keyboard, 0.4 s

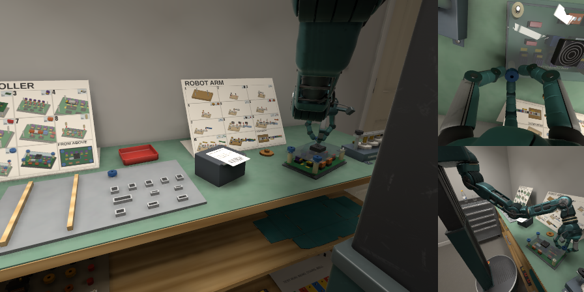R 389 293 873, 0 100 0, -97 0 -24, 25, tips 0 -20 153, 21 12 152, -16 9 152. Base. Camera 365, 1 36 93, 100 -3 0

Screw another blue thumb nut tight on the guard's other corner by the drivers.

> a1 r1 q35 z3 thumb 0 -3 0 index -1 0 -1 middle -1 1 -1
